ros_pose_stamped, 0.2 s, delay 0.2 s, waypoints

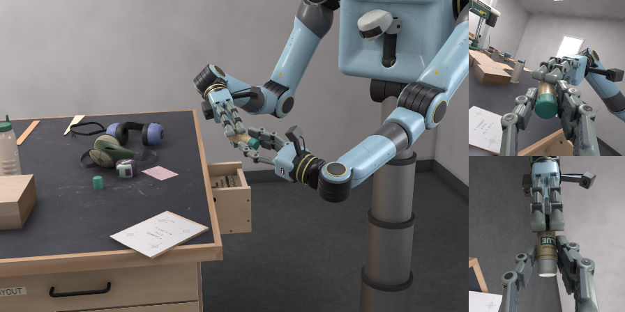R 575 -141 254, 51 77 -38, 37 20 91, 26. L 573 -109 251, 2 -98 21, -93 6 35, 26. Camera 1586 677 685, -73 -59 -34, -62 78 -2
right_pose: {position: {x: 0.5746, y: -0.1410, z: 0.2542}, orientation: {x: 0.320, y: 0.766, z: 0.547, w: 0.107}}
right_gripper: {position: 0.0264}
left_pose: {position: {x: 0.5730, y: -0.1090, z: 0.2511}, orientation: {x: 0.522, y: -0.349, z: 0.446, w: 0.638}}
left_gripper: {position: 0.0265}

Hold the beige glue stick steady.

right_pose: {position: {x: 0.5744, y: -0.1415, z: 0.2543}, orientation: {x: 0.321, y: 0.766, z: 0.547, w: 0.108}}
right_gripper: {position: 0.0557}
left_pose: {position: {x: 0.5726, y: -0.1087, z: 0.2503}, orientation: {x: 0.521, y: -0.355, z: 0.444, w: 0.637}}
left_gripper: {position: 0.0000}
